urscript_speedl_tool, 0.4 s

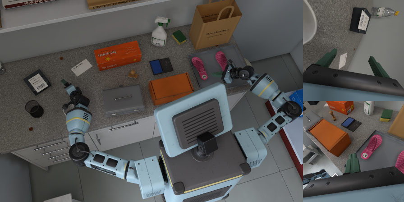R 457 1474 822, -68 67 29, 40 1 91, 0. L -441 1486 717, -55 54 64, -34 -84 41, 98. Base. Camera 1638, 4 92 40, 100 -4 0

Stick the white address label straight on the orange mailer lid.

speedl(in_tool([0.000, 0.000, 0.000, 0.00, 0.00, 0.00]), a=5) # right
rq_move(255) # right
speedl(in_tool([0.000, 0.000, 0.000, 0.00, 0.00, 0.00]), a=5) # left
rq_move(28) # left
set_base([0.037, 0.162, 0.000])
